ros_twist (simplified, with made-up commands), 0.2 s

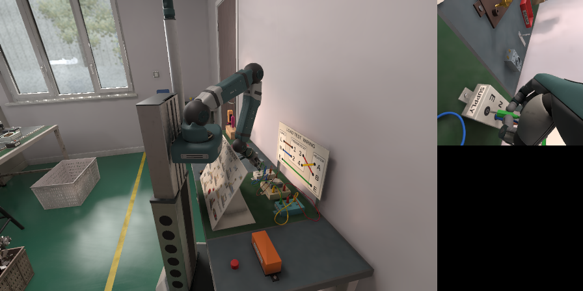R 364 228 867, 58 -16 -80, 15 98 -9, 1, tips 16 34 107, 19 54 110, 6 45 62. Base. Camera 234 -839 1491, -10 91 -40, 100 9 -4

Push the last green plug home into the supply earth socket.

twist: {linear: {x: 0.001, y: -0.003, z: -0.015}, angular: {x: 0.08, y: -0.10, z: 0.01}}
gripper: {position: 0.000}
thumb: {thumb_x: 0.000, thumb_y: 0.000, thumb_z: 0.000}
index: {index_x: 0.000, index_y: 0.000, index_z: 0.000}
middle: {middle_x: 0.000, middle_y: 0.000, middle_z: 0.000}
cmd_vel: {linear: {x: 0.000, y: 0.000}, angular: {z: 0.00}}
